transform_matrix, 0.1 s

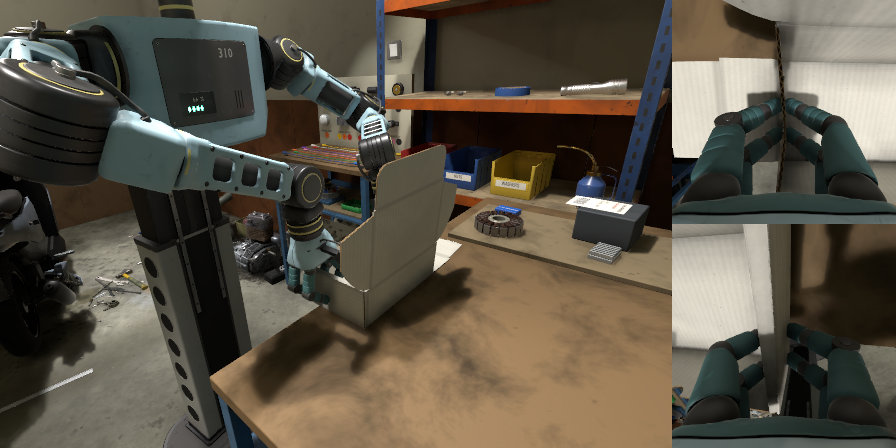R 367 -20 881, 2 16 -99, -11 -98 -16, 4, tips 18 -11 127, 19 8 126, -19 9 126, -19 -11 128. L 423 201 889, 30 -3 -95, -10 -100 0, 0, tips 18 7 131, 19 -7 129, -19 -7 129, -19 7 129. Base. Camera 742 -449 1257, -56 73 -39, 80 59 -6
right matrix: 0.993 -0.114 0.017 0.367 -0.116 -0.981 0.157 -0.020 -0.001 -0.158 -0.987 0.881; gripper: 0.004; thumb: 0.018 -0.011 0.127; index: 0.019 0.008 0.126; middle: -0.019 0.009 0.126; ring: -0.019 -0.011 0.128
left matrix: 0.948 -0.099 0.303 0.423 -0.094 -0.995 -0.031 0.201 0.305 0.000 -0.952 0.889; gripper: 0.000; thumb: 0.018 0.007 0.131; index: 0.019 -0.007 0.129; middle: -0.019 -0.007 0.129; ring: -0.019 0.007 0.129
base: 0.000 0.000 0.000

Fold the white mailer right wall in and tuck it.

right matrix: 1.000 -0.002 -0.003 0.382 -0.002 -0.988 0.157 -0.035 -0.003 -0.157 -0.988 0.880; gripper: 0.000; thumb: 0.018 0.002 0.120; index: 0.019 -0.011 0.115; middle: -0.019 -0.011 0.115; ring: -0.019 0.017 0.109
left matrix: 0.953 0.010 0.304 0.414 0.010 -1.000 0.002 0.190 0.304 0.001 -0.953 0.888; thumb: 0.017 -0.003 0.127; index: 0.019 0.007 0.122; middle: -0.019 0.011 0.119; ring: -0.019 -0.011 0.119
